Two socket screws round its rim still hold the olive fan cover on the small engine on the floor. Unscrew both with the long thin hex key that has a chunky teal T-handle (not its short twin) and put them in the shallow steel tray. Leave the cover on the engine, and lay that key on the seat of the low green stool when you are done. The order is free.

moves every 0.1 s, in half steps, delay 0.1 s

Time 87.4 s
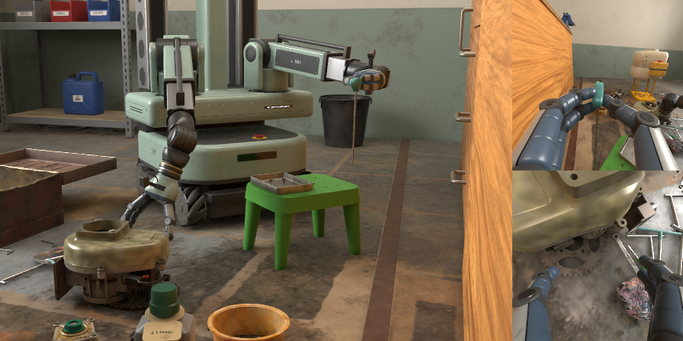C512 R432616612469590468416490554112t500437646i512566647m488566647e447551655 L566532658462500408408500538005t500513645i512490645m488492646e573529733

R469406452508460482500t500499500
R456426435512458487500t500510502i500490502m500490502
R445446423514458491500t500501500i500499500m500499500
R439460414515458494500t500508501i500493501m500493501
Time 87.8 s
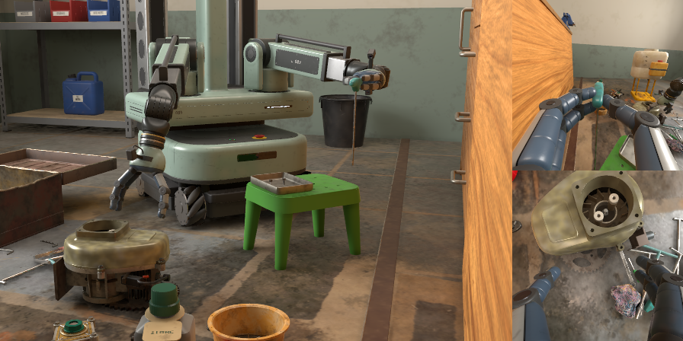C512 R427601604485594468406497534101t500441647i512559647m488559648e434538646 L566532658462500408408500538005t500513645i512490645m488492646e573529733

R436468411516458496500t500496499i500504499m500503499
R437472413516458498500i500503499
R446478426515464499500
R460484447511474500500
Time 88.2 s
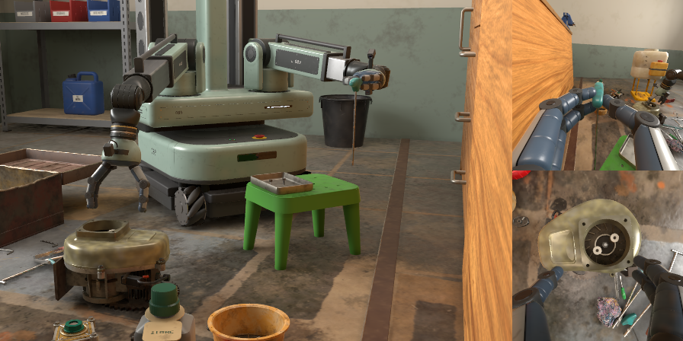C512 R418596592494596473401497514104t500439646i512560647m488560647e424534633 L566532658462500408408500538005t500513645i512490645m488492646e573529733

R477490468506486500500
hold
hold
hold
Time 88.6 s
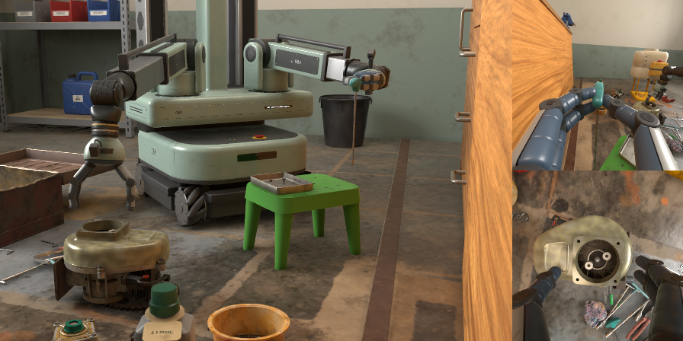C512 R413594585497597478400497502107t500437646i512562646m488561647e418532623 L566532658462500408408500538005t500513645i512490645m488492646e573529733

hold
R501508497
R500518494
R498534490
R499542487
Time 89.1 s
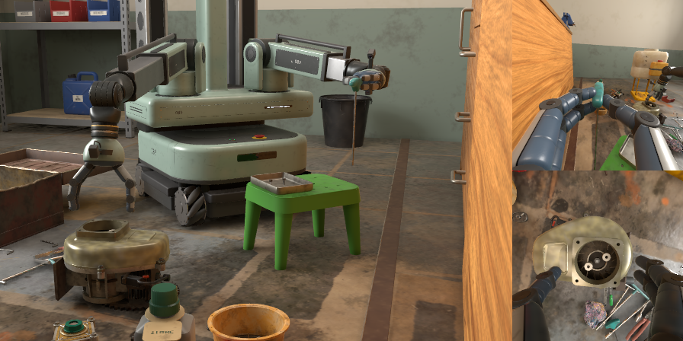C512 R413596584497597478400497502107t500437646i512562646m488561647e418534622 L566532658462500408408500538005t500513645i512490645m488492646e573529733

R498546488
R499544492
R500536496
R499526498
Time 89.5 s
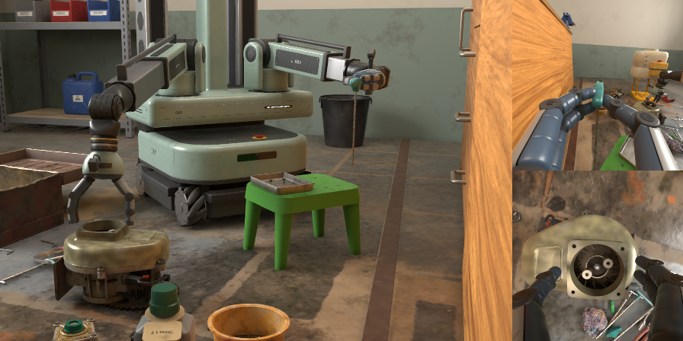C512 R413604582497597478400497502107t500437646i512562646m488562647e418541620 L566532658462500408408500538005t500513645i512490645m488492646e573529733

R500516500
hold
hold
hold
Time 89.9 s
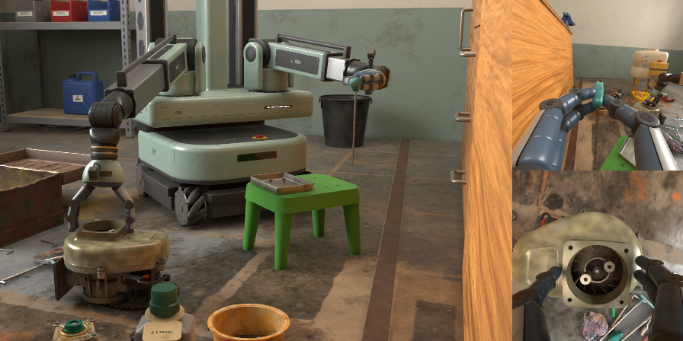C512 R413607582497597478400497502107t500437646i512562646m488561647e418543620 L566532658462500408408500538005t500513645i512490645m488492646e573529733

Rt500506500i500494500m500495500
hold
Ri500494500m500495500
Ri500494500m500495500
Rt500496500i500494500m500495500
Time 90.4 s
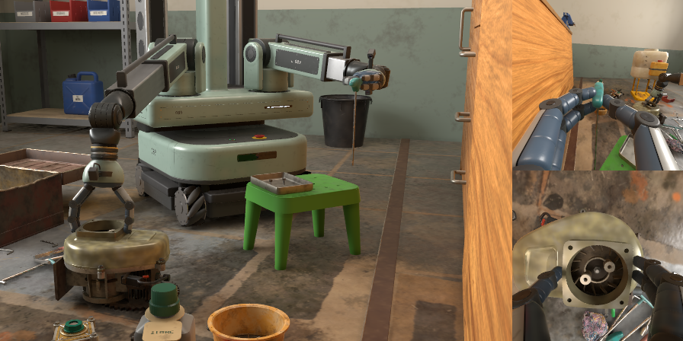C512 R413607582497597478400497502097t500442646i512556646m488557647e418543620 L566532658462500408408500538005t500513645i512490645m488492646e573529733

Ri500494500m500495500
Ri500494500m500499500
Ri500494500
Rt500509500m500495500
Rt500522500i500486500m500485500
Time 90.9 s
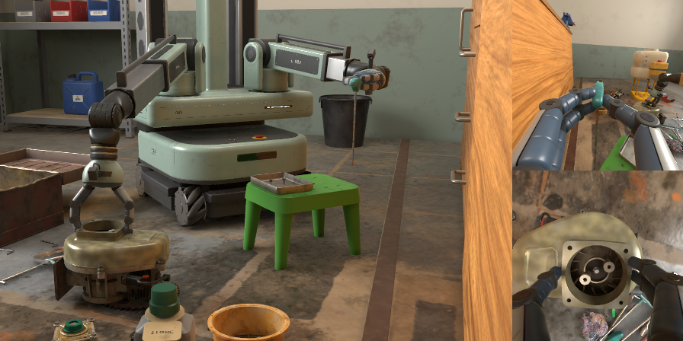C512 R413607582497597478400497502093t500441646i512549646m488553646e418543620 L566532658462500408408500538005t500513645i512490645m488492646e573529733

Rt500534498i500477499m500476499
Rt500535496i500473497m500473498
Rt500536495i500471496m500470497
R501498502500498500500i500470496
Rt500535496
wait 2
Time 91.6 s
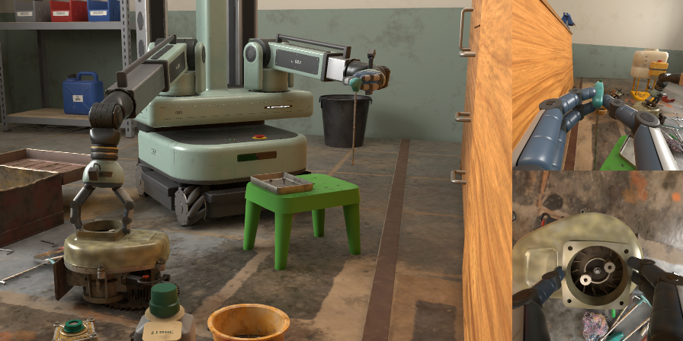C512 R413607582497597478400497502087t500445645i512548646m488552646e418543620 L566532658462500408408500538005t500513645i512490645m488492646e573529733

R503498503500514500500
R506498504500528500500
R508498503500534500500
R510498503499532498500
R511498502499522498500
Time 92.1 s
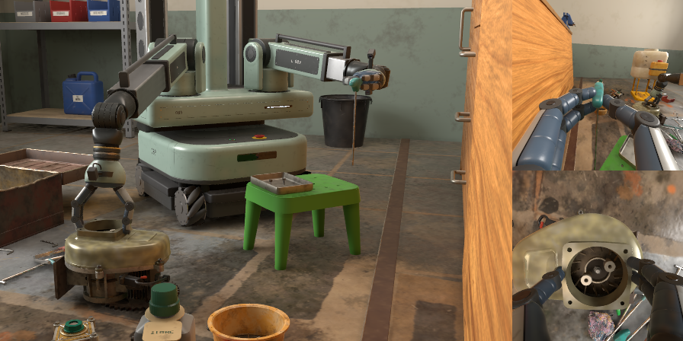C512 R413607583493597478401497516086t500446645i512548646m488552646e420543621 L566532658462500408408500538005t500513645i512490645m488492646e573529733

R511498502500510500500
R513498501500496500500
R514498503499482498500
R516498502499470498500
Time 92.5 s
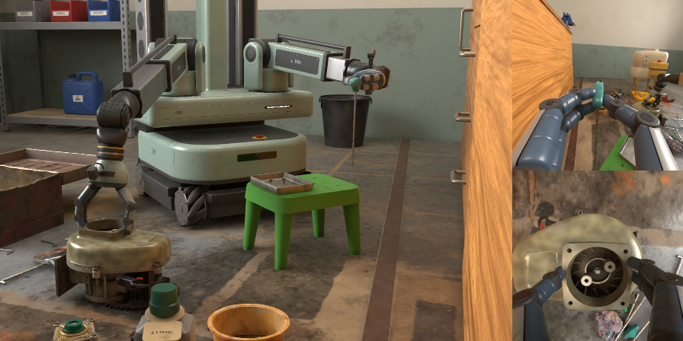C512 R414607583492597479402496520086t500446645i512548646m488552646e422543621 L566532658462500408408500538005t500513645i512490645m488492646e573529733

R517498504501464497500
R516498507501464497500
R514500509501466497500
R514500509501476497500
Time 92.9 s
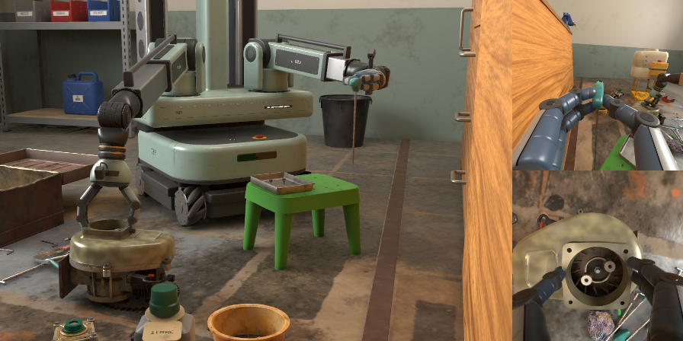C512 R417606583495597477400496502086t500446645i512548646m488552646e422542622 L566532658462500408408500538005t500513645i512490645m488492646e573529733

R512502510
R512500508501500497500
R512498508501514497500
R512498508501528497500
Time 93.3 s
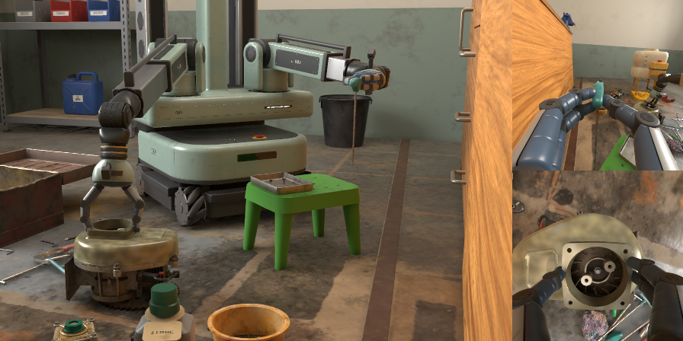C512 R418607584497597477400496496086t500446645i512548646m488552646e423543622 L566532658462500408408500538005t500513645i512490645m488492646e573529733

R514498508500538496500
R513498506500546496500
R514498503499548496500
R514498503499542498500
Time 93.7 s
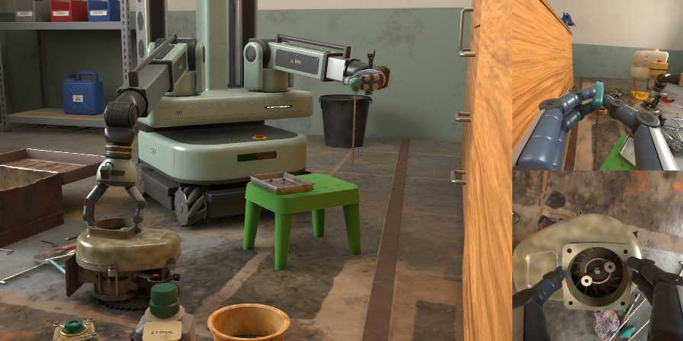C512 R419607585493597478401496513086t500446645i512548646m488552646e425543623 L566532658462500408408500538005t500513645i512490645m488492646e573529733

R513500501499534498500
R513500501499522498500
R515500501499510496500
R515500501499496496500
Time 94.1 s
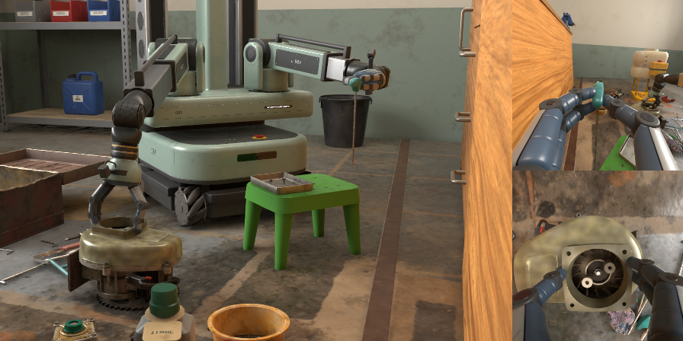C512 R420606586489597480406496533085t500448645i512547646m488552646e429543623 L566532658462500408408500538005t500513645i512490645m488492646e573529733

R515500501499482496500m500468497
R517500500499472496500
R518502502500464496500
R519502505500462494500
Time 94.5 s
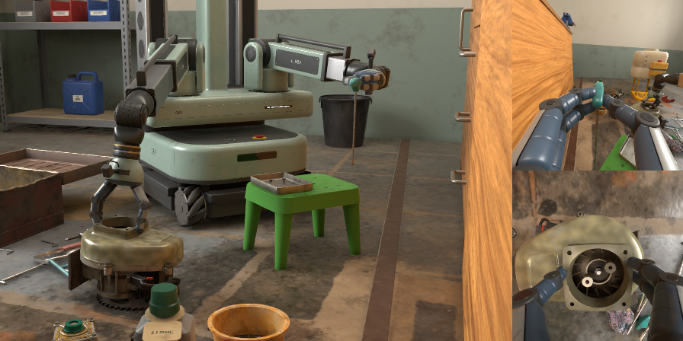C512 R422606586489597479403495525085t500448646i512547646m488552646e430542623 L566533658462500408408500538005t500513645i512490645m488492646e573529733

R516500507500466494500
R514502509500474496500
R514502509500486496500
R514502509500500496500
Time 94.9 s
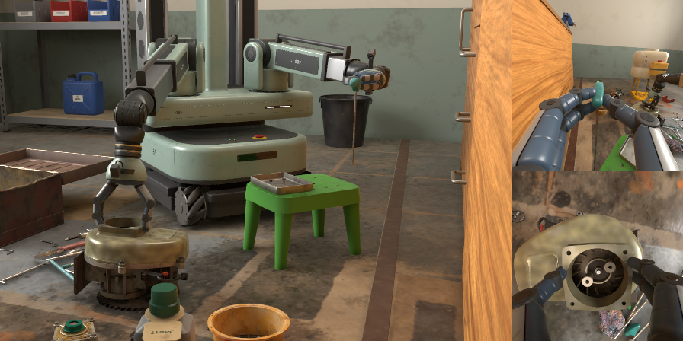C512 R424606586493597478401495510085t500448646i512547646m488552646e429542624 L566532658462500408408500538005t500513645i512490645m488492646e573529733

R514502508500516496500
R514502508500530496500
R514502508500536496500
R513502506500530496500
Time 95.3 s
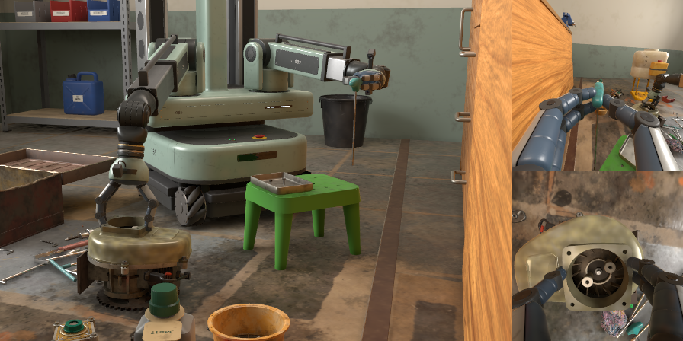C512 R425606587492597478402495517085t500448646i512547646m488553646e431542625 L566532658462500408408500538005t500513645i512490645m488492646e573529733

hold
hold
R511502502
hold
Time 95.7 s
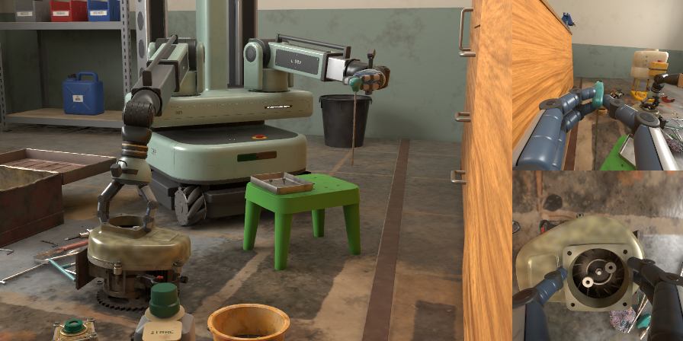C512 R425606588488597480404494527085t500448646i512548646m488553646e433542625 L566532658462500408408500538005t500513645i512490645m488492646e573529733

hold
R507502502
R503502501
R498502501
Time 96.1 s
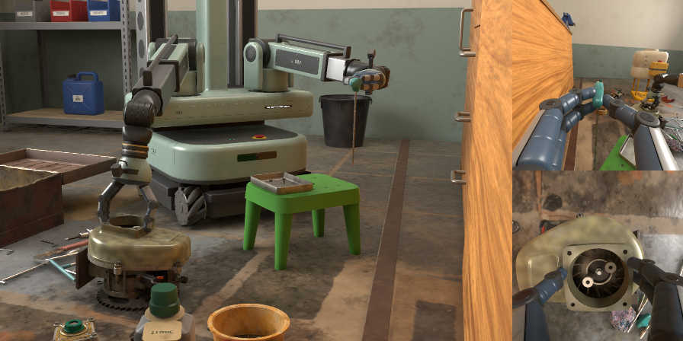C512 R425606588488597480404494527085t500448646i512548646m488553646e433542625 L566532658462500408408500538005t500513645i512490645m488492646e573529733

R497502499
R495502498
R494502496
R494500496
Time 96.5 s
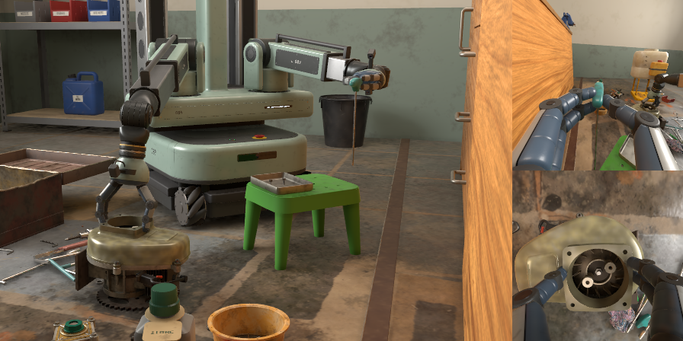C512 R424606588490597480404495527085t500448646i512547646m488553646e431542624 L566532659462500408408500538005t500513645i512490645m488492646e573529733

R496500495
hold
R499500496
hold
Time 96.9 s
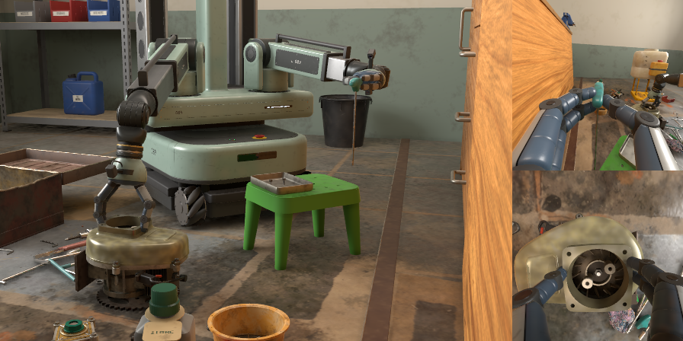C512 R424606587491597480404496527084t500448646i512547646m488553646e430542624 L566532658462500408408500538005t500513645i512490645m488492646e573529733

hold
hold
R500498500500500500500
hold
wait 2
